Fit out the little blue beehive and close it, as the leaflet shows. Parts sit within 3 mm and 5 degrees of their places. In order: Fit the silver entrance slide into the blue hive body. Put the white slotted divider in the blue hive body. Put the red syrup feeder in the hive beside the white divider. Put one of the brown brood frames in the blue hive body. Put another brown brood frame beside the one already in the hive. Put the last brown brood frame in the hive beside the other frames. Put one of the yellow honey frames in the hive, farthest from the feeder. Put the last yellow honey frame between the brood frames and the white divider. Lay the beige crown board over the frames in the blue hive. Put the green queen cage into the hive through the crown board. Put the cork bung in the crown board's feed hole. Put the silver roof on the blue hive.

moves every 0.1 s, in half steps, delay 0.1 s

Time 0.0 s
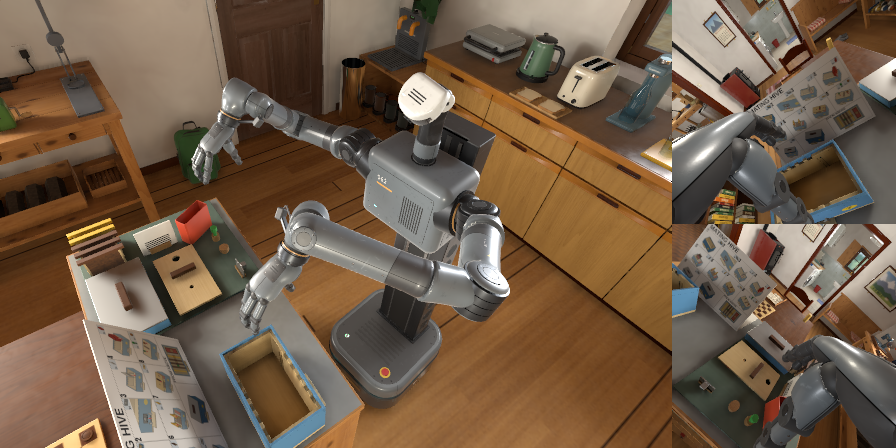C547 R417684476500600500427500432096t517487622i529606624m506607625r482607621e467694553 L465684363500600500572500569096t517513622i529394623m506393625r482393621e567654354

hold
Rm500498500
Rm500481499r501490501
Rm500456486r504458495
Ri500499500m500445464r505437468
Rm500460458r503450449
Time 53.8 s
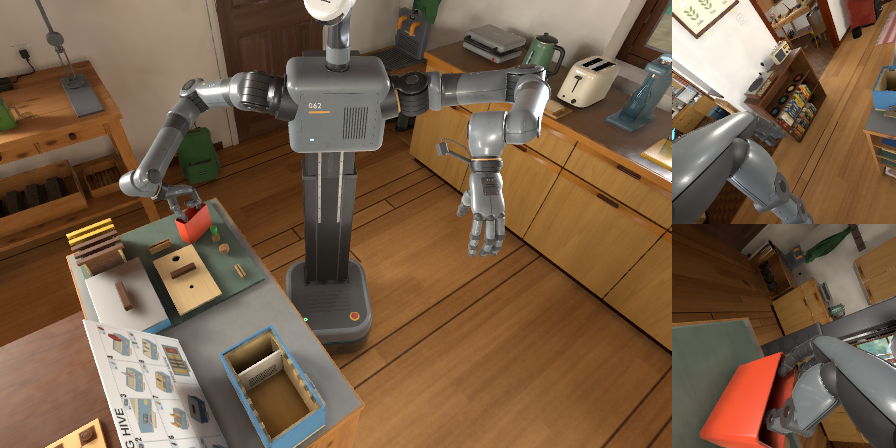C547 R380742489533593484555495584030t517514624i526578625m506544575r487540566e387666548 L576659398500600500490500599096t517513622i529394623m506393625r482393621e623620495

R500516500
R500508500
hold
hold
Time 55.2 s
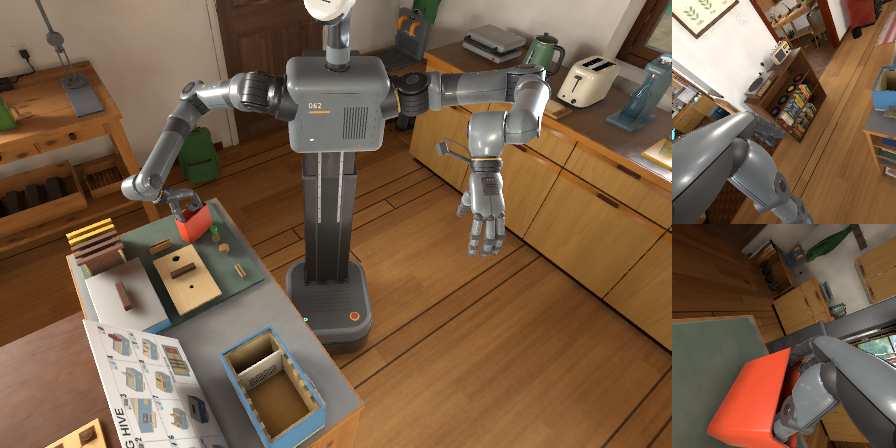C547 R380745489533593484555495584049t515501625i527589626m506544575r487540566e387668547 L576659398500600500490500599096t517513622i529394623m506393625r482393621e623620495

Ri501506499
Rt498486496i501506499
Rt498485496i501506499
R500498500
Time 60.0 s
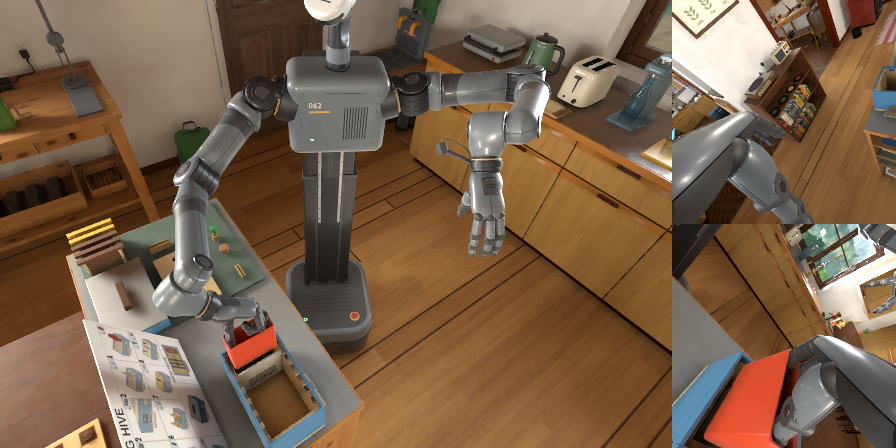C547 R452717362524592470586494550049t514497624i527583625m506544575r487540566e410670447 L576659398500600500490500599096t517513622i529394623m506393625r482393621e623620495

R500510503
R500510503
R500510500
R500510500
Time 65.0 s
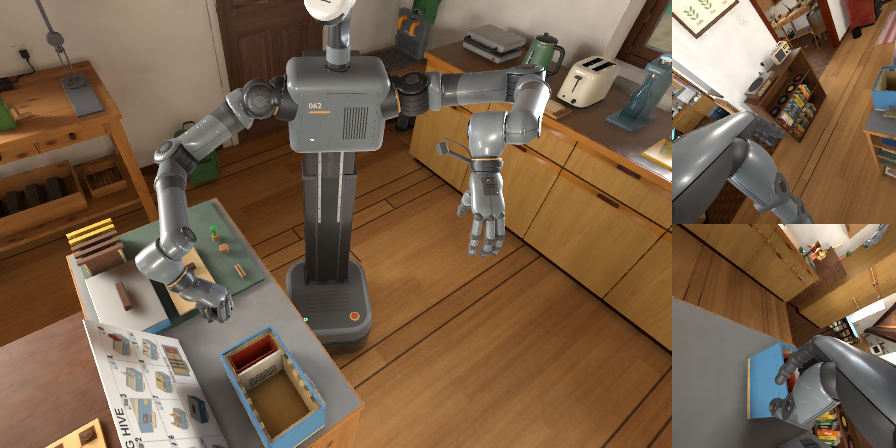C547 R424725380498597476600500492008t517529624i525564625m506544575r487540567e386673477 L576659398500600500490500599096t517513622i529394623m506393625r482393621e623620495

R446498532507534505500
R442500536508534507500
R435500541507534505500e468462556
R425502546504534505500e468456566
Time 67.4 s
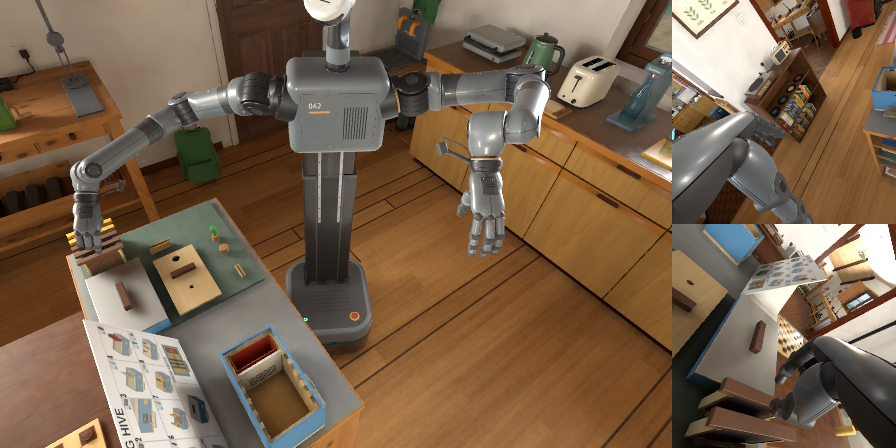C547 R320735443480596482531489406008t517529624i525564625m506544575r487540567e381669533 L576659398500600500490500599096t517513622i529394623m506393625r482393621e623621495

hold
hold
hold
hold
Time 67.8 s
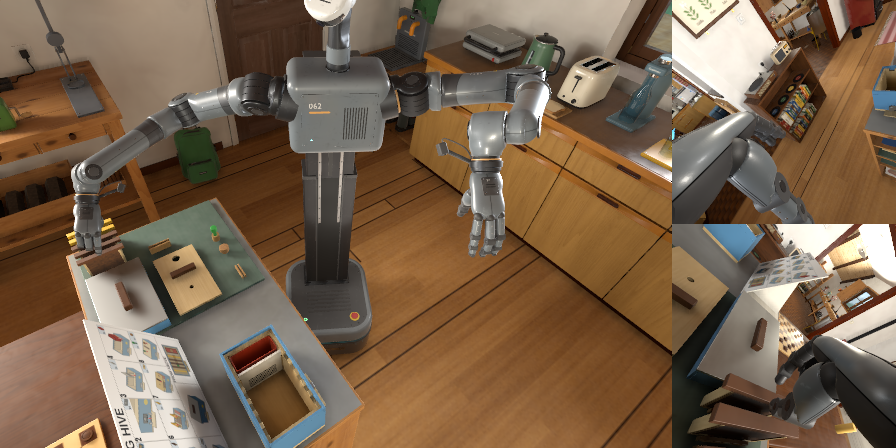C547 R320736443480596483530490405008t517529624i525564625m506544575r487540567e381670532 L576659398500600500490500599096t517513622i529394623m506393625r482393621e623621495

R500504497
R499508496
R500510497
R500510500498498501500
R500510500
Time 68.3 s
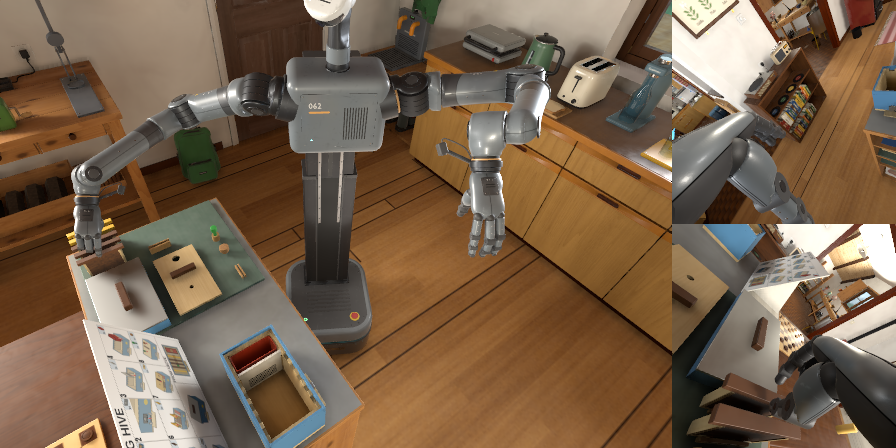C547 R320738443480596483531490405008t517529624i525564625m506544575r487540567e381671531 L576659398500600500490500599096t517513622i529394623m506393625r482393621e623621495

R500510500
R500510500
R498512501
R498510501
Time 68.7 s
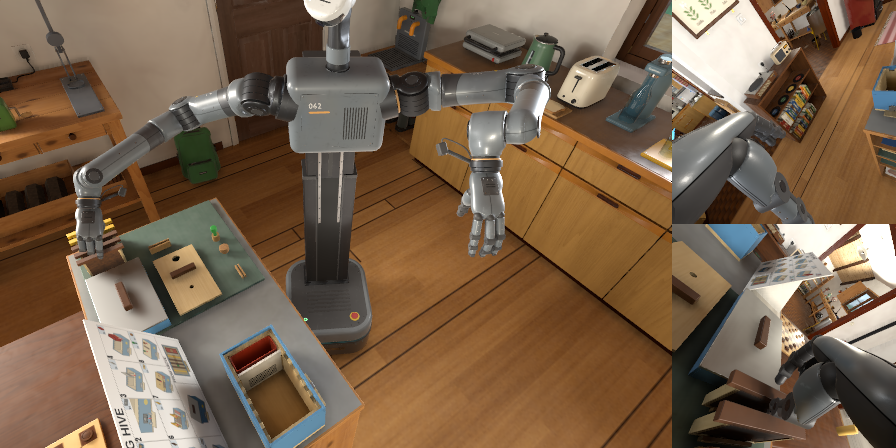C547 R320740443479596482532489406008t517529624i525564625m506544575r487540567e382673530 L576659398500600500490500599096t517513622i529394623m506393625r482393621e623621495

R498506501
hold
hold
hold
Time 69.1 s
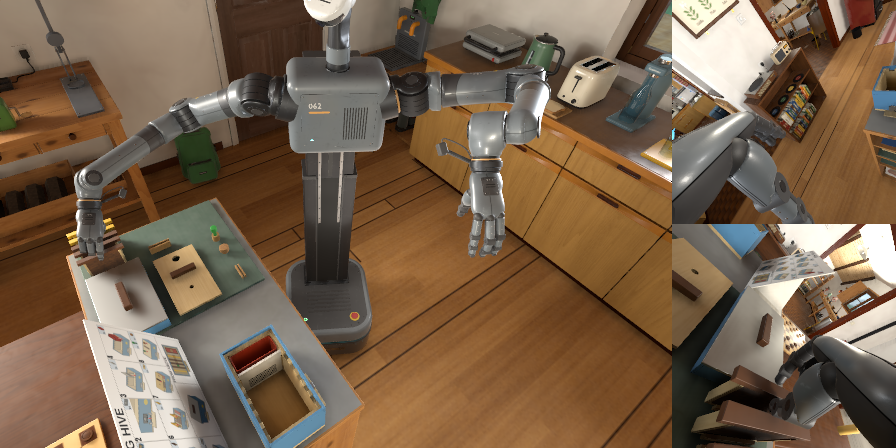C547 R320742443479596482532489406008t517529624i525564625m506544575r487540567e382673530 L576659398500600500490500599096t517513622i529394623m506393625r482393621e623621495

Rt500505500i500494500
hold
Rt500505500i500494500
Rt500502499i500497499
Rt501506498i500493497m500500498r500500498
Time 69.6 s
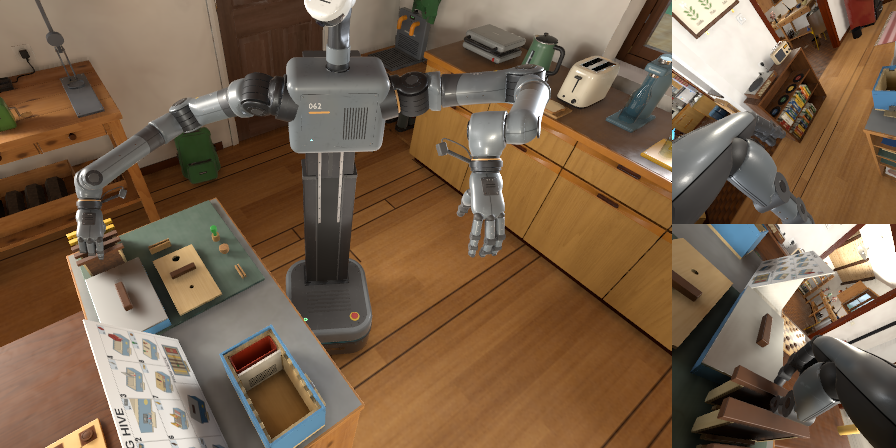C547 R320741443479596482531489406004t517531624i525560626m506544575r487540567e382673530 L576659398500600500490500599096t517513622i529394623m506393625r482393621e623621495

Rt501509497i499491496m500500497r500500497
R500494500m500500497r500500497
R500480500m500500497r500500497
R500458500m500500497r500500497
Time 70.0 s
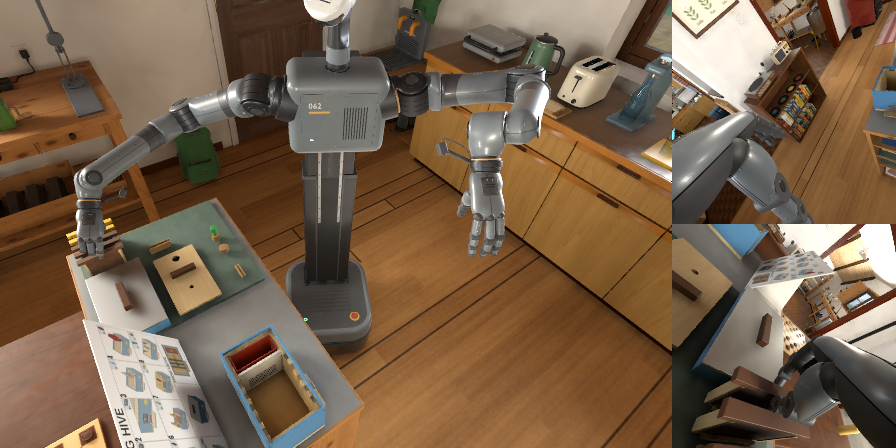C547 R320741443479596482531489406002t516532623i525559625m506544572r487540564e382672530 L576659398500600500490500599096t517513622i529394623m506393625r482393621e623621495

R503432500m500500497r500500497e490462520
R511420494
R528428483m500500497r500500497
R548444467
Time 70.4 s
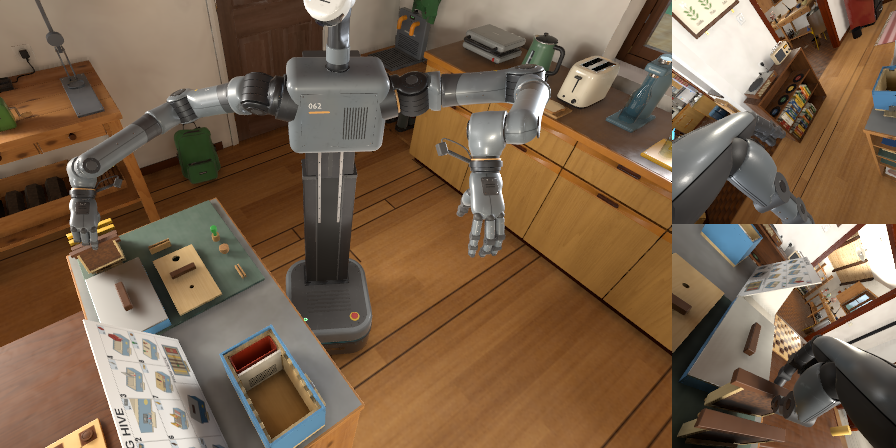C547 R321726442479596482531489406002t516532623i525559625m506544568r487540560e380665535 L576659398500600500490500599096t517513622i529394623m506393625r482393621e623621495

R569464451502500499500t502508498m500500497r500501498
R580478443
R586484441e492476496
R586484441m500501498r500501499e489472489
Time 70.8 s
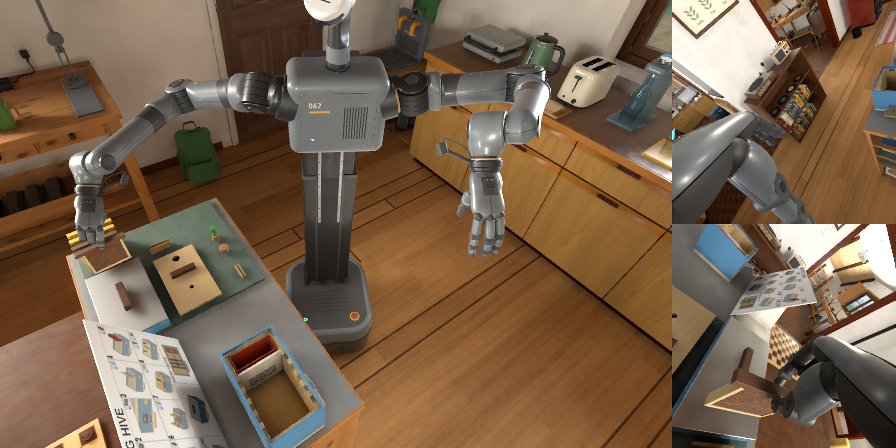C547 R336719431479596483531490406002t516532623i525559625m506544565r487541558e379659536 L576659398500600500490500599096t517513622i529394623m506393625r482393621e623621495

R584484442e488472484
R584484442e488480479
R586484441
R584484439
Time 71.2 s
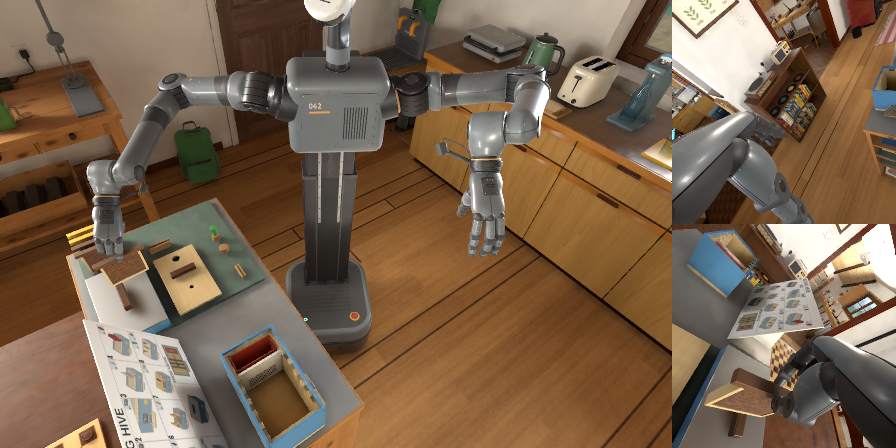C547 R353715419479596483531490406003t516532623i525559625m506545563r487542557e377655533 L576659398500600500490500599096t517513622i529394623m506393625r482393621e623621495

R584486439499502498500
R583486440
R583488440
R584488439
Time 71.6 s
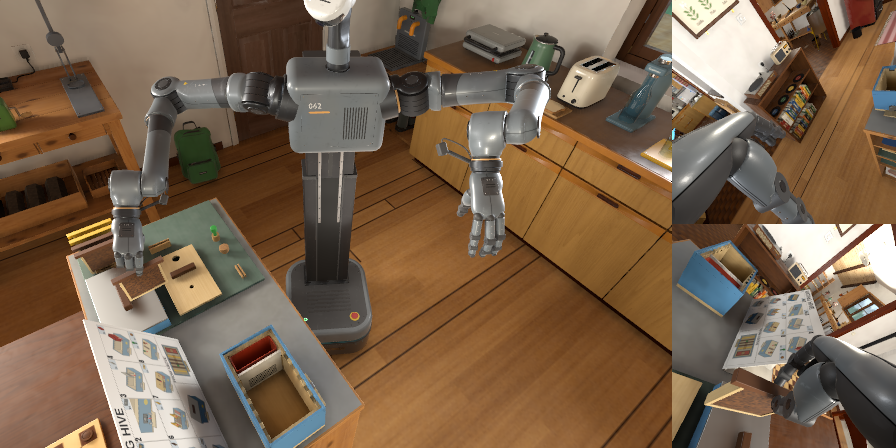C547 R374712403479596482531489405003t516532623i525559625m506545563r487542557e374655521 L576659398500600500490500599096t517513622i529394623m506393625r482393621e623621495

R583488437
R581490439
R584490439
R583488440
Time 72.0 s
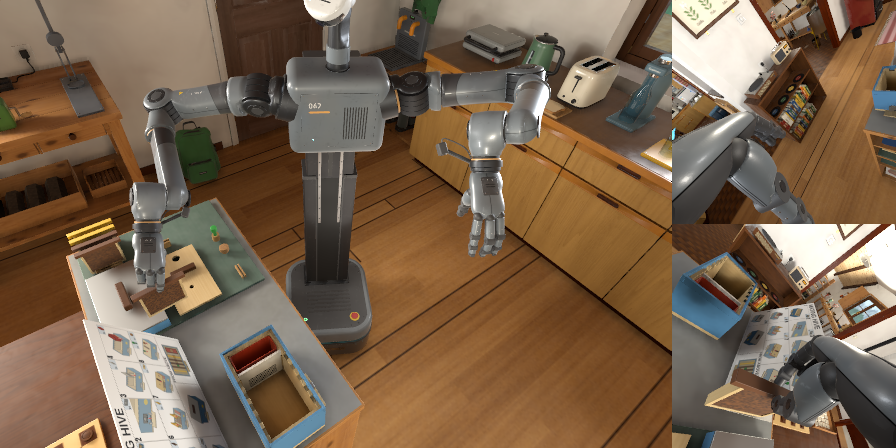C547 R392710389479596482531489405003t516532623i525559625m506545563r487542557e374657505 L576659398500600500490500599096t517513622i529394623m506393625r482393621e623621495

R581488439
R581488439
R583488437
R586488438499500498500t503509498r500501499
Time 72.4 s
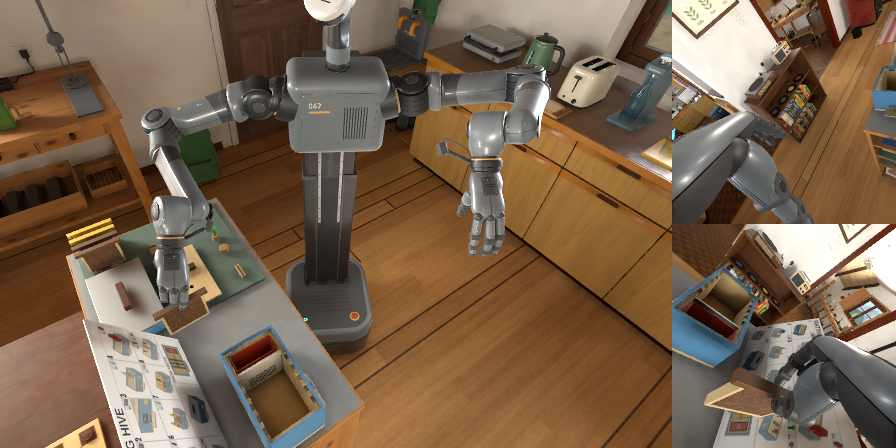C547 R408708377480596482530489405003t516532623i525559625m506545563r487542557e377663492 L576659398500600500490500599096t517513622i529394623m506393625r482393621e623621495

R586488438
R586490438
R584492439
R584492439
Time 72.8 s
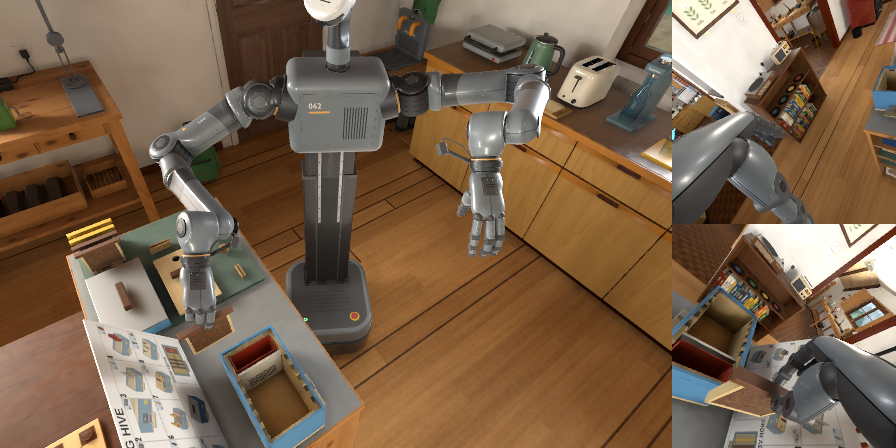C547 R430706362480596482530489405003t517532623i525559625m506545563r486543556e390673469 L576659398500600500490500599096t517513622i529394623m506393625r482393621e623621495

R584494439
R584496439
R584496439
R584494439
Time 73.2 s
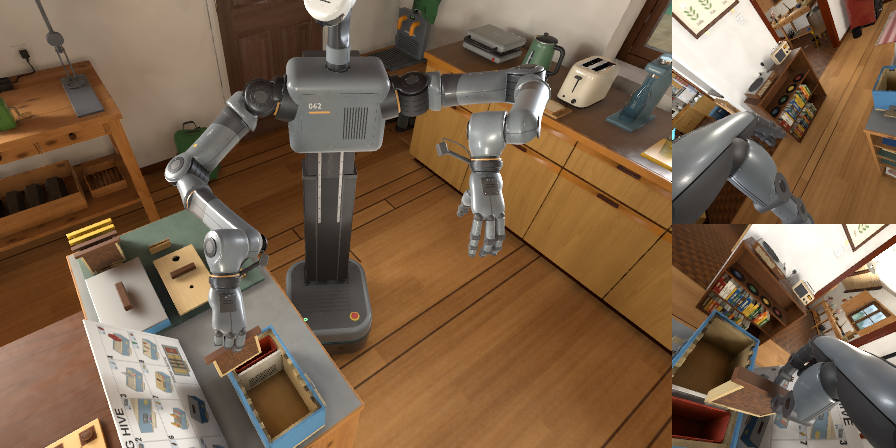C547 R446705349480596483530489405003t517532623i525559625m506545563r486543556e401675457 L576659398500600500490500599096t517513622i529394623m506393625r482393621e623621495

R584494439
R580500443
R567508453
R547516466
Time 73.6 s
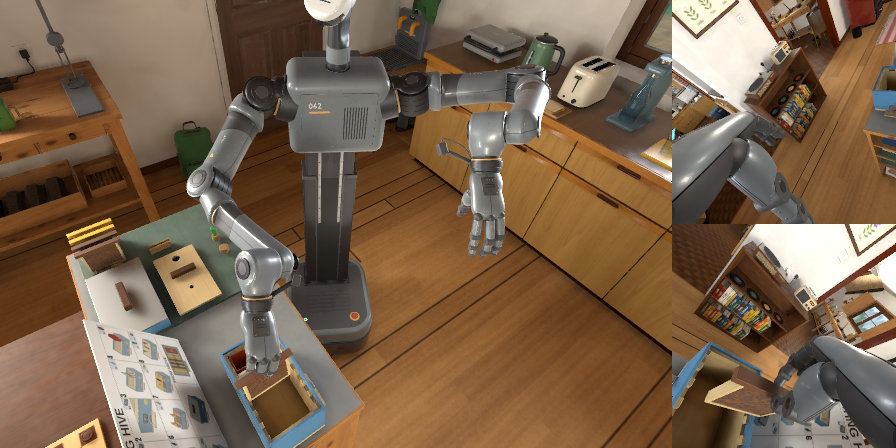C547 R465705336480596483530489405003t517532623i525559625m506545563r486543556e420673443 L576659397500600500490500599096t517513622i529394623m506393625r482393621e623621495

R520520484
R503518495
hold
hold
